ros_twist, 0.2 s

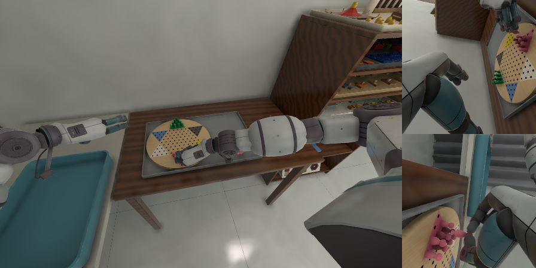R 620 -143 101, 82 21 -53, -25 97 0, 0, tips 25 42 133, 27 69 136, 8 56 78. L 730 112 266, 72 -24 -66, 12 97 -22, 119, tips 21 14 152, 30 -130 154, 6 -130 154. Base. Camera 186 -35 686, 62 -30 -72, -44 -90 0

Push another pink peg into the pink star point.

right_twist: {linear: {x: 0.000, y: 0.002, z: -0.072}, angular: {x: 0.14, y: 0.03, z: 0.04}}
right_gripper: {position: 0.000}
right_thumb: {thumb_x: 0.000, thumb_y: 0.000, thumb_z: 0.000}
right_index: {index_x: 0.000, index_y: 0.000, index_z: 0.000}
right_middle: {middle_x: 0.000, middle_y: 0.000, middle_z: 0.000}
left_twist: {linear: {x: 0.000, y: 0.000, z: 0.000}, angular: {x: 0.00, y: 0.00, z: 0.00}}
left_gripper: {position: 0.119}
left_thumb: {thumb_x: 0.000, thumb_y: 0.000, thumb_z: 0.000}
left_index: {index_x: 0.000, index_y: 0.000, index_z: 0.000}
left_middle: {middle_x: 0.000, middle_y: 0.000, middle_z: 0.000}
cmd_vel: {linear: {x: 0.000, y: 0.000}, angular: {z: 0.00}}
